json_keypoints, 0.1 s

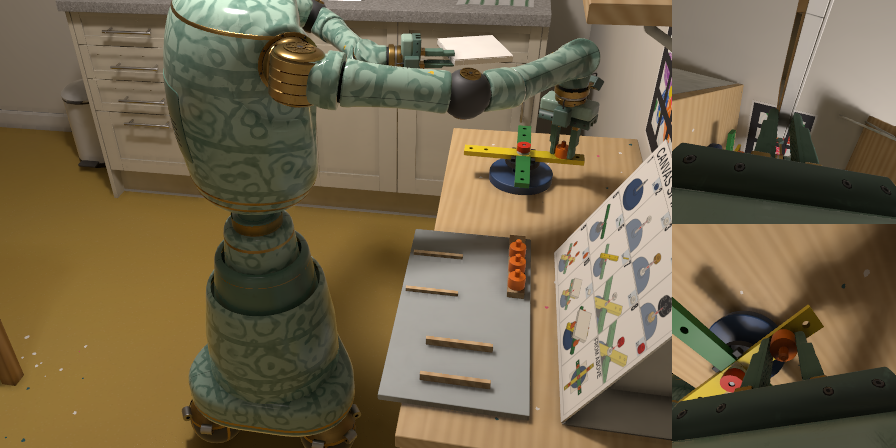R 641 -292 81, 0 0 -100, 55 -83 0, 28. L 539 73 175, 94 -35 -3, 3 0 100, 15. Base. Camera -225 -1453 870, 23 79 -57, 95 -31 -5
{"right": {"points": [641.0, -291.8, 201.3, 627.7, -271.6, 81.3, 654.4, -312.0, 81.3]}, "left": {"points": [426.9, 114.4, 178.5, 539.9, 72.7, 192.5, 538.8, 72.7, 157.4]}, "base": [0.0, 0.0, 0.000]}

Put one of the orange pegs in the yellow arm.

{"right": {"points": [640.7, -291.7, 200.9, 623.3, -265.4, 80.9, 658.3, -318.2, 80.9]}, "left": {"points": [426.6, 114.3, 178.6, 539.5, 72.6, 189.0, 538.7, 72.6, 161.7]}}
